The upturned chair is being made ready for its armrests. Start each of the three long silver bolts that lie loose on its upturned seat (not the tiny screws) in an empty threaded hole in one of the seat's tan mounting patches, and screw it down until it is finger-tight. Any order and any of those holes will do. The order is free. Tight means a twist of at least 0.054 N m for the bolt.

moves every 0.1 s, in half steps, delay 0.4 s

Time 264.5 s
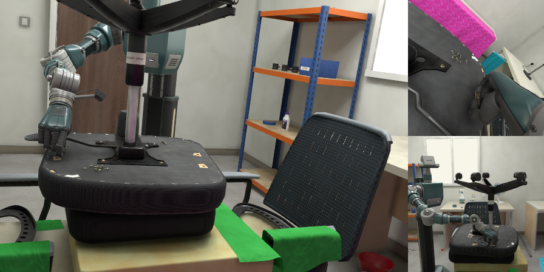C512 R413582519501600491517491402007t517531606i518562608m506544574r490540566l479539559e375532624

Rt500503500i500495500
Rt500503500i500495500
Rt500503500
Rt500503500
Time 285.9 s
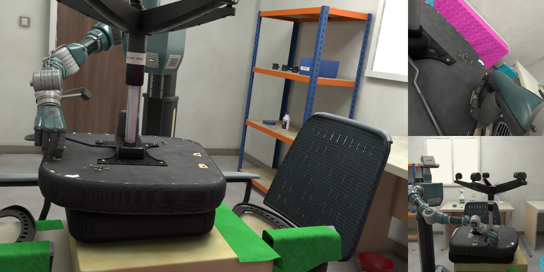C512 R411583517503600492543492410005t518532606i518560607m507544571r490541564l479540557e378530622

hold
hold
Rt500505500i500496500
R503500503i500495500
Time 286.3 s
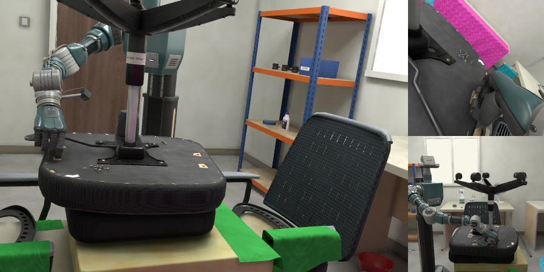C512 R411583517503600492543492410006t517532606i518562608m507543574r490541566l479539560e378530621

Rt501500500
Ri501495500
Rt500498499i500495500
Ri501495500
R501498503t500503499i500499499
Rt501507497i501496496m500500497r500500497l500500497
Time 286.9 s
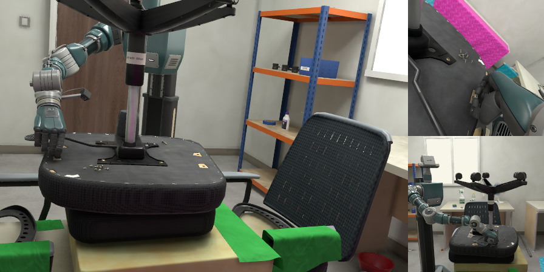C512 R411583517503600492543492410002t517534607i518557608m507543574r490541566l479539560e378530622

Rt501511496i501494495l501500497
Rt501509496m500500497r500500497
Rt501509496i501492496m500500497r500500497l501501498
Rm500500497l501500498
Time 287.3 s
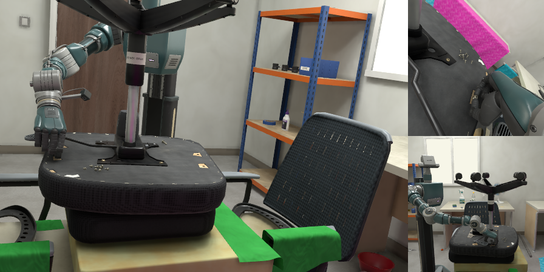C512 R411583517503600493544492410000t517534606i519555607m507544572r490541565l479539558e378530621

Rm500500497r500500497l500500498
Rm500500497r500500497l500500498
hold
Rm500500497r500501497l500501498
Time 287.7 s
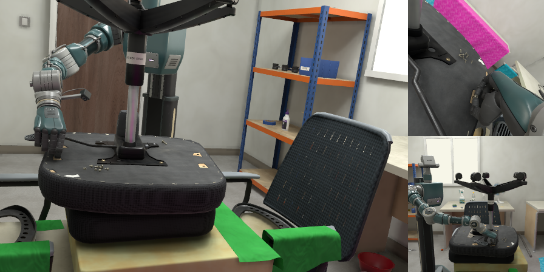C512 R411583517503600492544492410000t517535606i519554607m507544569r490540562l479540556e378530622

hold
hold
Rm500501498r500501498l500501498
hold
hold
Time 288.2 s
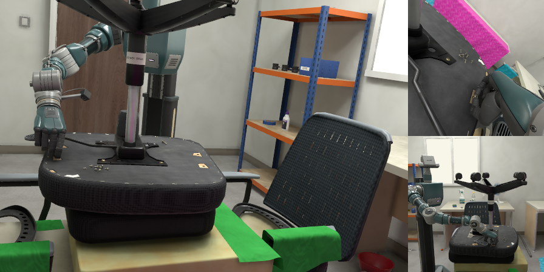C512 R411583517503600492544492410000t517535606i519554607m507544563r490542557l478541551e378530622

Rr499502499
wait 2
Rt501507497i501494497m500500501r500499501l500500501
Rt500499499i500503499m500500502r500499502
Rt500498500i501505500m500500503r500499502l501499502
Rt497498500i503504500r500499502l501499502
Rt494500500i506500500m500500502r500499502l501499502
Rt491501500i507497500m500500502
Rt493502500i505496500r500500502l500500501
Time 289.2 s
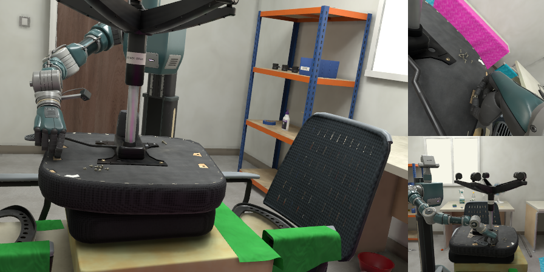C512 R411583517503600492544492410002t517534606i519557607m507545565r490542557l478541552e378530622

Rt499505499i501495499m500500502l500500501
Rt505509498i496492497
Rt508511496i494489495r500500501l501500501
Rt508507498
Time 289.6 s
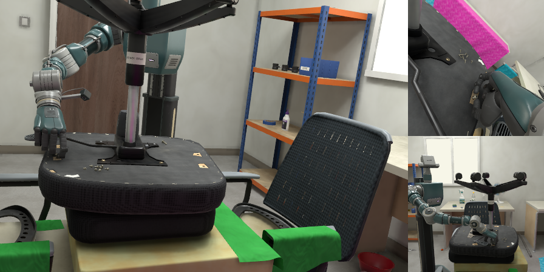C512 R411583517503600492544492410002t510534606i526557607m507545567r490541559l478540554e378530622

Ri496492495
Rt507507497i498492496m500500501
Rt507507496i499492495
Rt507507495
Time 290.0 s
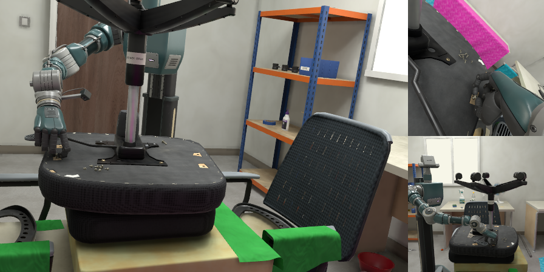C512 R411583517503600492544492410000t511539605i524553607m507545568r490541561l478540555e378530621

Rt506508495i497491494r500500501l500500501
Rt506508495
hold
Rt506508495
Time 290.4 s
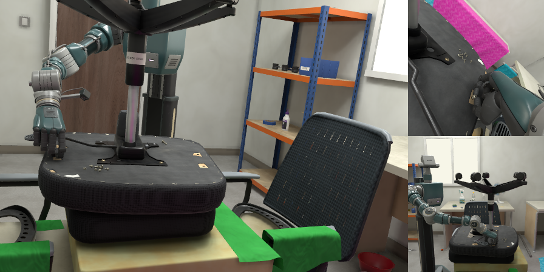C512 R410583516503600492543492410000t514539606i525553608m507545569r490541561l479540555e378530621

Rt503496501i493502500
Rt503495500i492505499
Rt503495500i493506499
Rt501498499i500503499
Rt496500500i505501500
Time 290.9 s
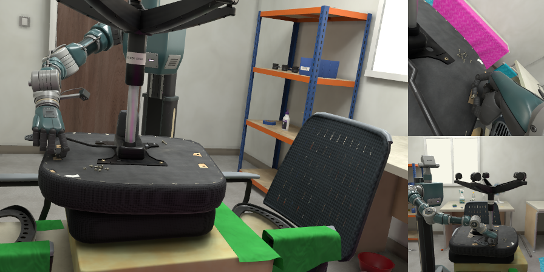C512 R410583516503600492543492410000t515538606i525553608m507545569r490541562l478540556e378530621

R502500501t492501500i508498500
Rt491502500i507497500
Rt495503500i503495500
Rt502507499i498493498
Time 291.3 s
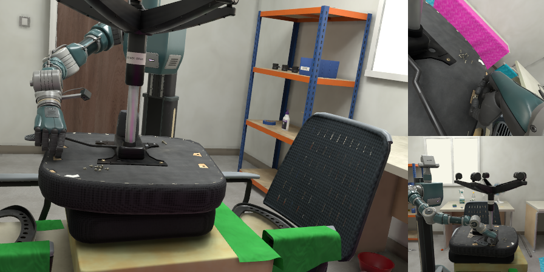C512 R411583517503600492544492410004t517533605i521559607m507545569r490541562l478540556e378530622

Rt507511497i494489495
Rt508511496i494489494
Rt507507497i495492495
Rt508507497
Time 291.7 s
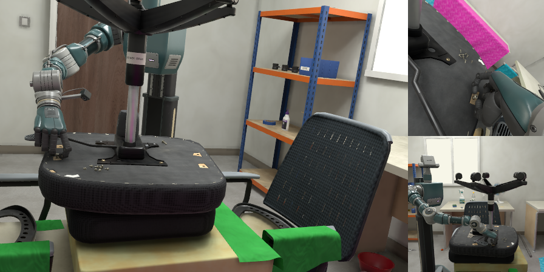C512 R411583517503600492543492410000t509536606i526554607m507545569r490541562l478540556e378530622

Rt508507496
hold
Rt507508495
Rt507508495
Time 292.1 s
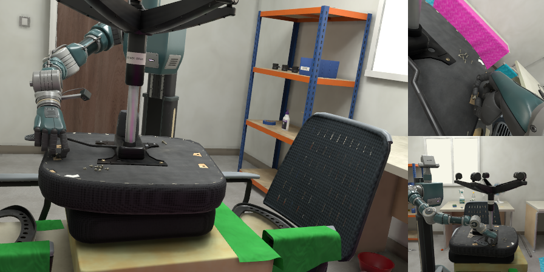C512 R411583517503600492543492410000t512538606i525552607m507545569r490541562l478540556e378530621

Rt508508495
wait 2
Rt505504497i494496497
Rt504499499i493503499
Rt504495500i494506500
R507498505
hold
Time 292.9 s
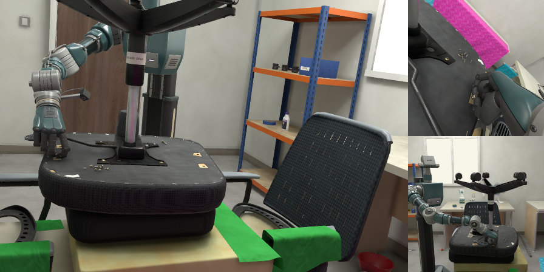C512 R410583516503600492543492410000t514538605i524553608m507545569r490541562l478540556e378530621

Rt500499500i500501500
hold
hold
R504498502i500501500m500499502r500500502l500500501
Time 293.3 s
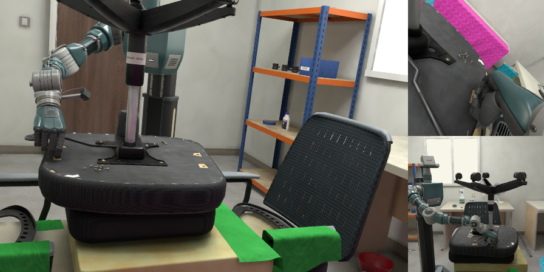C512 R411583517503600492544492410004t518533605i518559608m507545569r490541562l478540556e378530622

Rt500500501i500502500m499499505l500500502
Rr500500502
R501498503t500499501i500495500r500499503l501499503
Ri500495500m500500501l501499502
Ri500495500
Ri501495500
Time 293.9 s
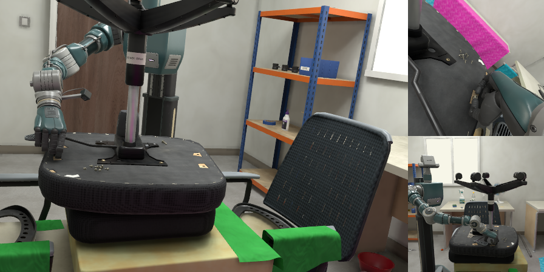C512 R411583517503600492543492410005t518533606i519561608m506543574r490541564l478540558e378530621

Ri501495500
Rt500501499i500499499
R501500503t500504498i500498497m500500499r500500499l500500499
Rt501507497i501496496m500500497r500500497l500500497
Rt500507497i501494496l501500497
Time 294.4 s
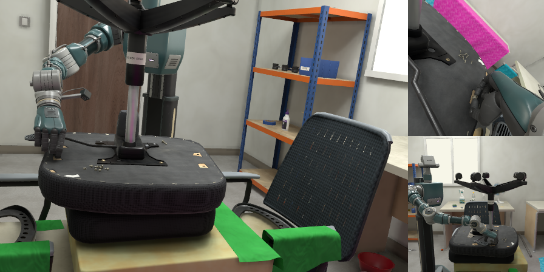C512 R411583517503600492544492410002t518532607i519554609m506543574r490540566l479539560e378530621

Rt500503499i501496498m500500497r500500497
Ri500497499m500500497r500500497l501501497
Rm500500497
Rt500502499m500500497r500500497l500500498
Rm500500497r500501497l500501498
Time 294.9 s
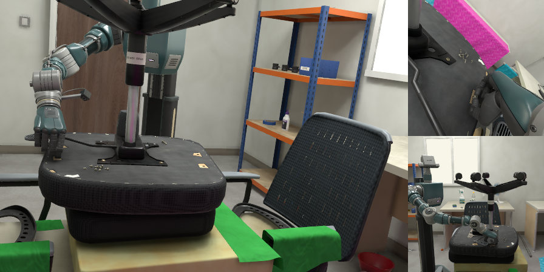C512 R411583517503600493544492410000t518535606i519554607m506543572r490540563l479539557e378530622

hold
Ri501496498m500501498
hold
hold
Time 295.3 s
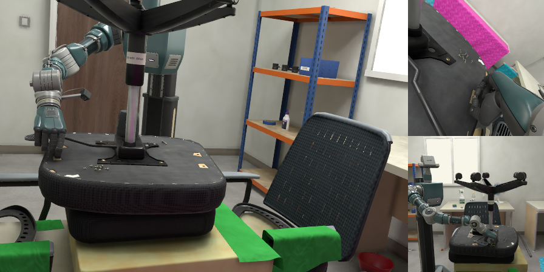C512 R411583517503600492543492410000t518534606i519555608m506544568r490540560l479540554e378530622

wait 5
Rt501505498m500500501r500500501l500500501
Rt500499500i500504500m500500502r500500502l500500502
Rt499498500i501505500m500500503r500499503
Rt497498500i504504500m500500503l501499502
Rt494500500i506500500m500500503r500500502l501499502
Rt493501500i507497500r500500502
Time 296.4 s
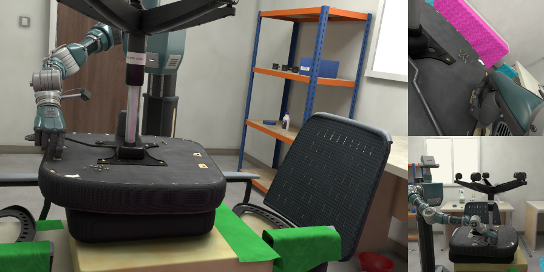C512 R411583517503600492544492410001t518534606i519555608m506545566r490541559l478541554e378530622

Rt494502500i504496500m500500502
Rt499504499i500494499l500500501
Rt504508498i495491497r500500501l500500501
Rt507511496i494490495m500500501
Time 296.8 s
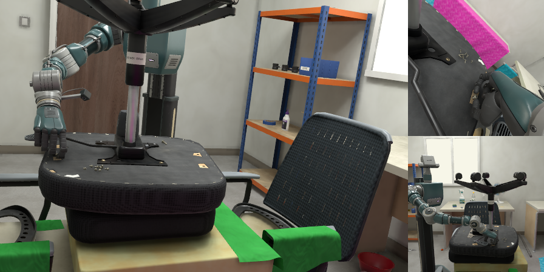C512 R411583517503600492543492410003t511533606i526557608m506544570r490540563l479540556e378530622

Rt507507498r500500501l500500501
Ri498493496
Rt506506497i500494497r500500501
Rt506506496i499493496
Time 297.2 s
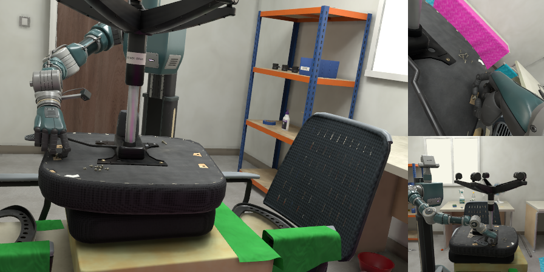C512 R411583517503600492544492410000t511538606i523553608m506544571r491540564l479540557e378530621

hold
Rt506507496m500500501
Rt506507496
hold
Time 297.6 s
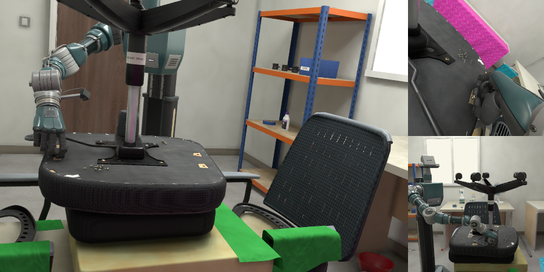C512 R410583516503600492543492410000t514538606i521554608m506544572r491540565l479540558e378530621

hold
Rt502495501i499503500
Rt503494501i499506500
R511498505t503494501i499506500
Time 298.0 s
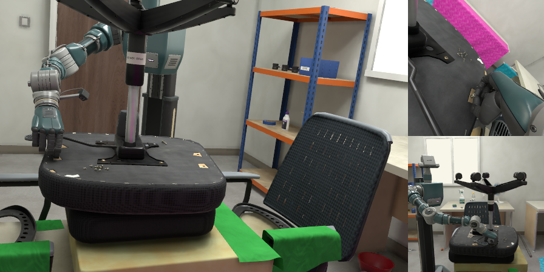C512 R409583516503600492543492410000t517539605i520553608m506544573r491540565l479540558e378530622

Rt499498500i501504500
Rt494500500i505501500
R501500503t491501500i508498500
Rt491502500i507497500
Rt496503499i503495499
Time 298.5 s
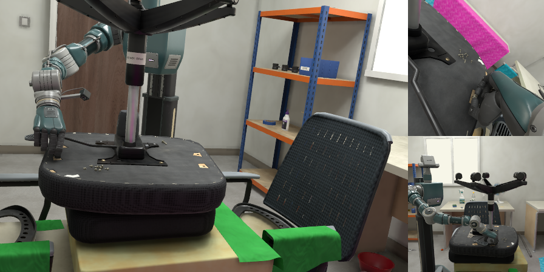C512 R411583517503600492544492410004t520532606i519559608m506544573r491540565l479540558e378530621

Rt502507498i497492497
Rt506510497i494489496
R502498501t508508498i495491496
hold
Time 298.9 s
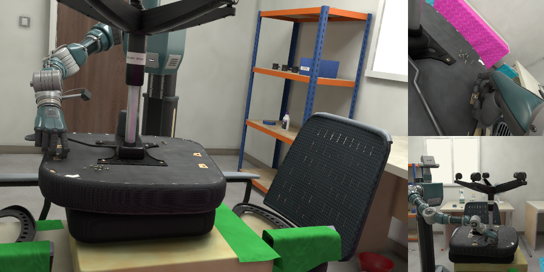C512 R411583517503600492544492410002t510534606i527557608m506544573r491540565l479540558e378530622

hold
Rt506507496
Rt506507496
Rt507507496
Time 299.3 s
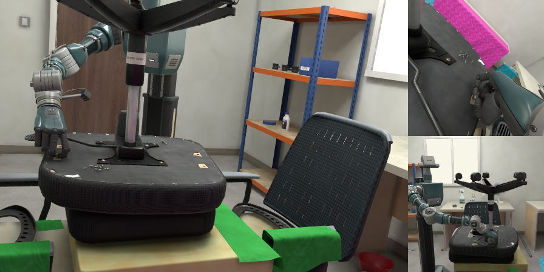C512 R411583517503600492543492410000t512537606i525552607m506544573r491540565l479540558e378530621

Rt507507496i495493495
hold
Rt507508495
R507498505t504497501i498501500
Rt503495501i499505501
Rt503494501i499507501
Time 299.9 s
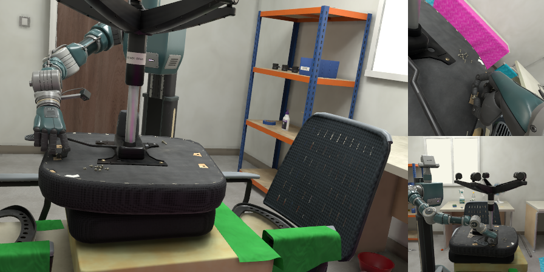C512 R410583516503600492543492410000t515537606i522553608m506544573r491540565l479540558e378530621

Rt501497500i500505500
Rt496499500i504502500
Rt492501500i507499500
R501498503t490502500i508497500
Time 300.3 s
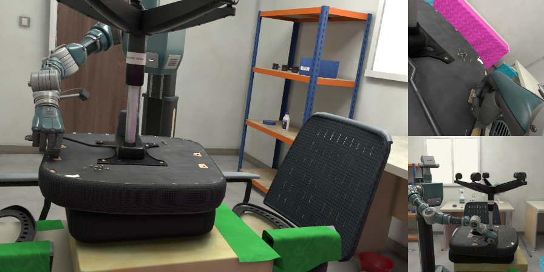C512 R411583517503600493544492410003t519533606i518557608m506544573r491540565l479540558e378530622

R501498503t494503500i505496499
Rt500505499i500493498
Rt505509497i495490496
Rt507510496i494490495
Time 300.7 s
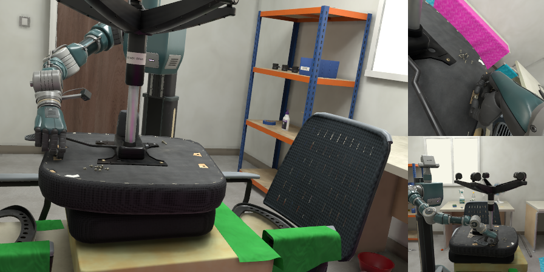C512 R411583517503600492544492410004t512533606i525558608m506544573r491540565l479540558e378530622

Rt506507498i495492496
Rt506506498i496493496
Rt506506497
Rt506507496i500493496
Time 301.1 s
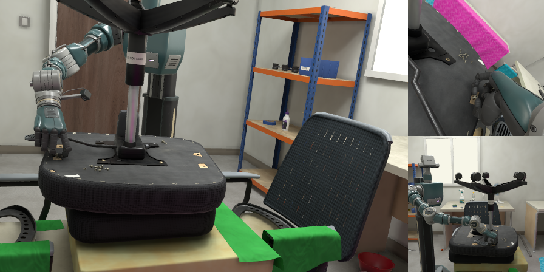C512 R411583517503600492543492410000t512537605i525552607m506544573r491540565l479540558e378530622

Rt506507496i500493496
Rt506507496
Rt507507496i499492495
hold
